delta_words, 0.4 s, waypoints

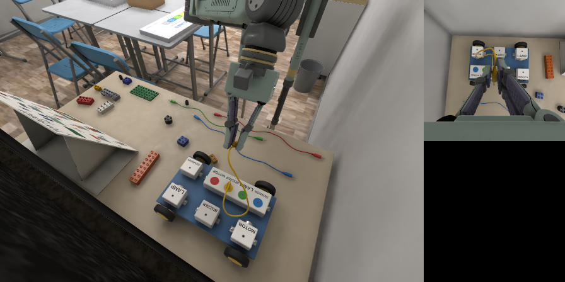R 50 322 253, -20 86 -47, -90 3 44, 11. Camera 1357, 0 79 61, 100 0 0

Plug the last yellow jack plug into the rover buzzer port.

R left 47 down 44 near 71 tipnear 10 ccw 3 tipleft 5 close 2
